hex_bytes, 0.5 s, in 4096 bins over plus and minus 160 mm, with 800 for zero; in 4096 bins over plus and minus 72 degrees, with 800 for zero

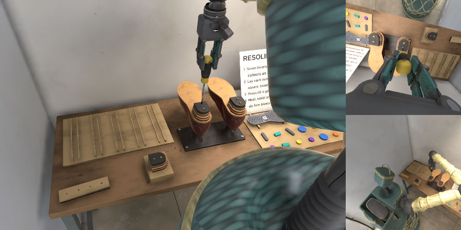R 127 425 733, -1 100 0, -98 -1 -19, 31. Base. Camera 822, 2 67 74, 100 -3 0

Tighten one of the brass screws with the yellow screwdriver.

8087FC7FE8017FDE61FFA800800800
